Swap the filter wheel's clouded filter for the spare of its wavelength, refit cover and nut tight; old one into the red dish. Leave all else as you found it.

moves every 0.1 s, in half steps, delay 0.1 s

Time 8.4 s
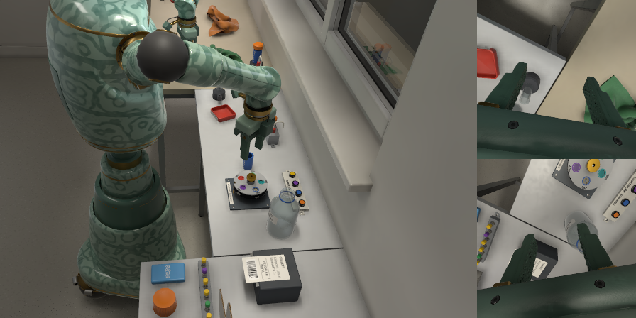C542 R522687465499600503564498577050e472598422 L464708633500600500461500592070e410634676

R487506497503582505500e484538475
R487506499502582507500e489540477
R487508502502584510500e492540479
R489508506502584510500e495542482
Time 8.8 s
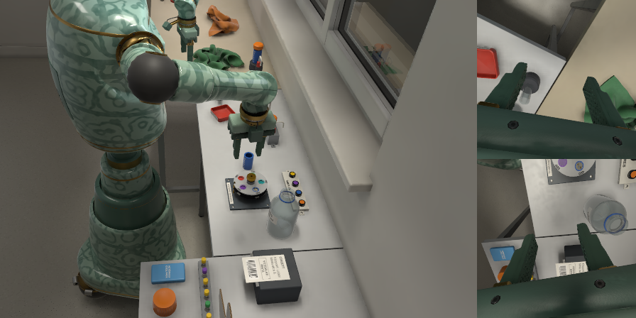C542 R519688464498600507596500527050e468606417 L464708633500600500461500592070e410634676

R489508509502584510500e496544483
R491508511499584510500e500546484
R491508513498584511500e505544488
R494508516498584511500e506540490
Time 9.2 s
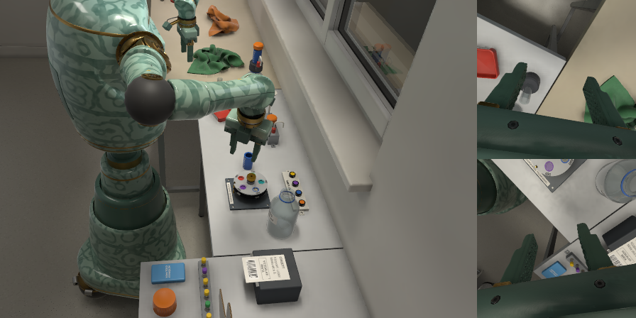C542 R516690466495599510590509457050e467615413 L464708633500600500461500592070e410634676

R495506517498584511500e509540492
R495504517498582511500e511540494
R497504519496580510500e514538496
R498502520495578509500e517534499
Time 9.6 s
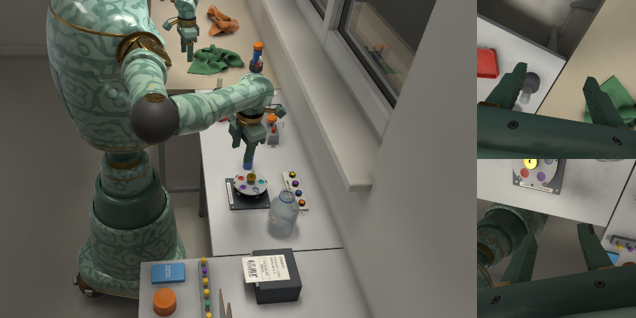C542 R515692470494599512546513412050e469624412 L464708633500600500461500592070e410634676

R498500520495576509500e519528503
R501500520495574509500e520528502
R501498520493572508500e523526504
R503496518492570506500e526520507
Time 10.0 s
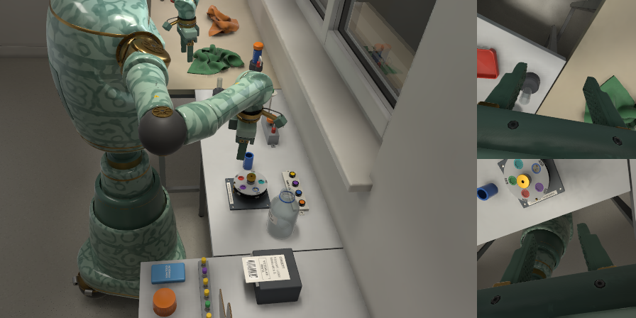C542 R515692474493599511489510401050e473631412 L464708633500600500461500592070e410634676

R502496515492566506500e524520506
R502494515493562505500e522516506
R504494514493560502500e522512506
R504494511493556502500e520508507
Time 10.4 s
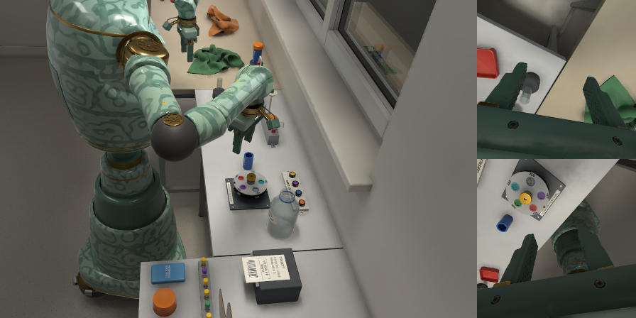C542 R516691477494599508447504415050e478635413 L464708633500600500461500592070e410634676

R504492511494552500500e519504509
R504492511494548500500e519504506
R503492508496544499500e517504507
R505494507496540499500
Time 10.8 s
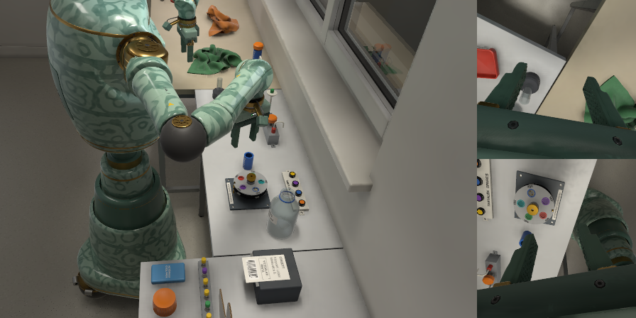C542 R517690480496600505417500444050e483637415 L464708633500600500461500592070e410635676

R503494505496534499500
R503494505496530499500
R502494504497524497500
R500496503497520497500
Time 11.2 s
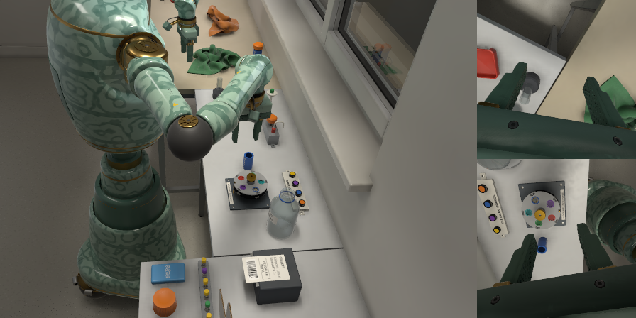C542 R518688481499600501404499473050e486637416 L464708633500600500461500592070e410635676

R500496503498514499500
R502498501500508500500
R500498500500504500500
hold
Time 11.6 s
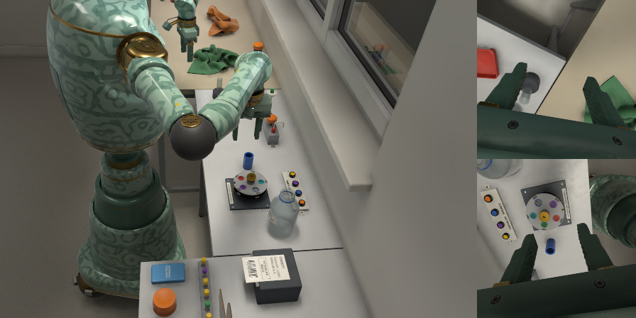C542 R518688482500600500401500483050e487637417 L464708633500600500461500592070e410635676

hold
R509542514500492500497
R519584524500486500500
R523598528500484500500
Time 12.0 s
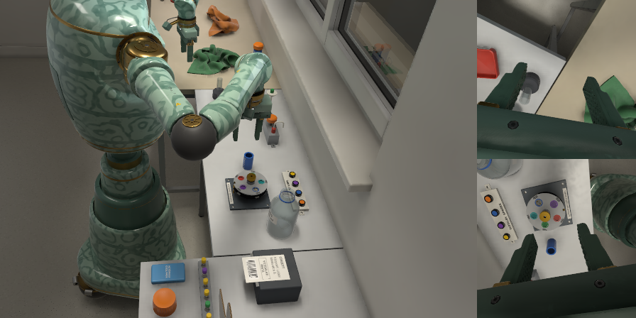C542 R519691483500600500402500482048e488638418 L464708633500600500461500592070e410635676

R520596528501482498497
R520596528501482498500
R520596528500482497500
R519598524500482497500
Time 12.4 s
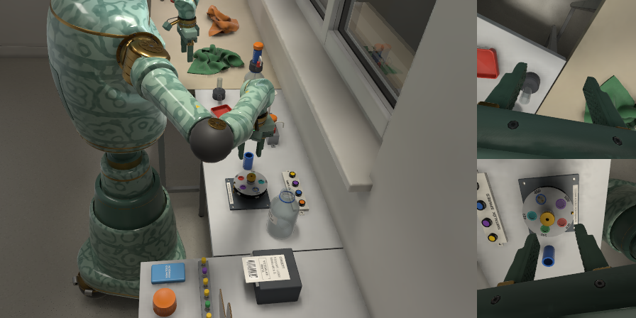C542 R523710488499600500404499471044e497644423 L464708633500600500461500592070e410635676

R514592520500484500500
R508558512500490500500
R503520503501496498500
hold
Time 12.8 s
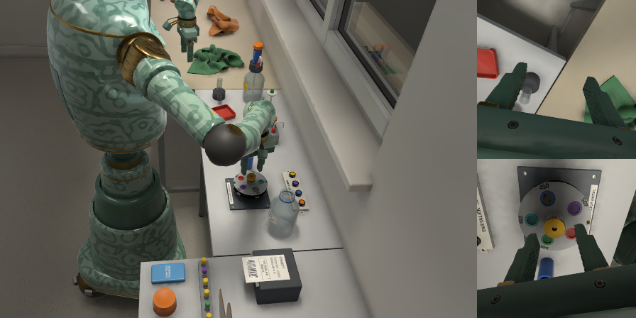C542 R527730493499600500409499459044e504651429 L464708633500600500461500592070e410635676

hold
R500516503500500500496
R500532503e509508511
R500532503
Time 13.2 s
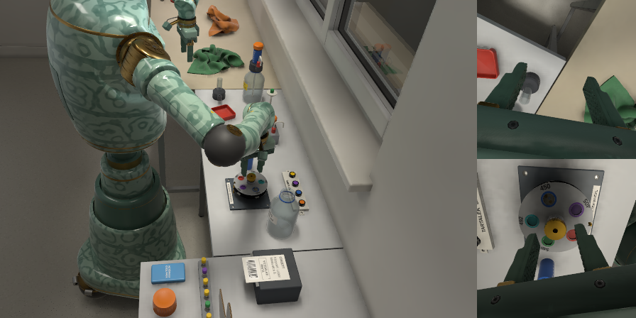C542 R527732493500600500409500459041e504652430 L464708633500600500461500592070e410635676

R500524500
R498514499
R500506500
R500502500
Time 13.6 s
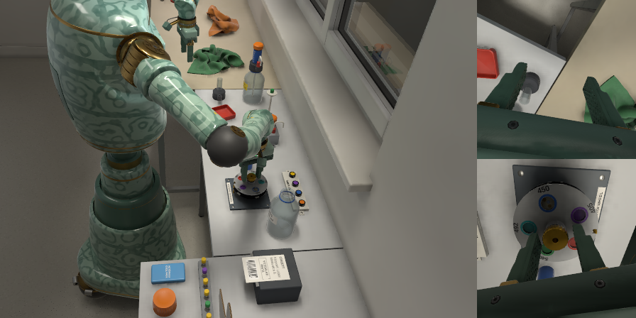C542 R527738494500600500409500459040e505653431 L464708633500600500461500592070e410635676

hold
R498500499500500500460
hold
hold
